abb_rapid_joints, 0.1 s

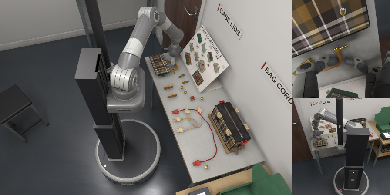R joints -72 69 -21 79 21 44 -55, 386 536 826, 0 0 -100, 14 99 0, 16, tips 0 -21 158, 30 125 156, 0 18 160, -30 120 161. Torso joints 900. Base. Camera 189 -691 2164, -1 54 -84, 100 1 -1
MoveAbsJ [-72.3,68.7,-20.7,78.9,20.6,44.4,-55.5], vmax, fine, tool0;
g_MoveTo 16.5;
Set_thumb [0.0,-21.3,158.2];
Set_index [30.3,124.9,156.4];
Set_middle [0.0,18.5,160.1];
Set_ring [-30.3,119.6,161.5];
Set_torso [899.9];
Set_base [0.0,0.0,0.0];

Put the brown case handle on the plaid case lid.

MoveAbsJ [-72.3,68.7,-20.6,79.0,20.7,44.3,-55.5], vmax, fine, tool0;
g_MoveTo 9.7;
Set_thumb [0.0,-16.3,158.2];
Set_index [30.3,124.6,156.3];
Set_middle [0.0,13.5,160.1];
Set_ring [-30.3,124.4,156.7];
